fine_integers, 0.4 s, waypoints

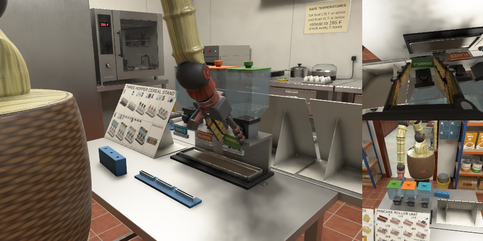R 590 -263 167, 66 -10 -75, 25 96 9, 69. Base. Camera -208 -598 435, 81 53 -24, 54 -84 -2
59016,-26350,16713,3483,23921,-55,6876,0,0,0

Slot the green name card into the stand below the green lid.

59208,-26396,16342,3562,23814,-163,5988,18,-83,-1
